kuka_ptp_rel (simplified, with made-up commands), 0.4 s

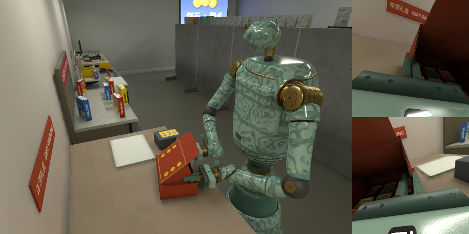R joints 33 19 -93 89 -30 -107 -35, 449 -73 91, 100 -7 5, -7 -100 -2, 14. L joints 16 31 -67 97 -58 -74 -48, 462 145 98, 100 -2 5, -2 -100 2, 2. Torso joints 389. Base. Camera 642 878 742, -17 -89 -42, -98 19 -1

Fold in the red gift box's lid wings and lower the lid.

R: PTP_REL {A1 -4.39, A2 1.64, A3 -0.57, A4 5.12, A5 -2.02, A6 -2.83, A7 0.22}
R: GRIP(13.9)
L: GRIP(0.0)
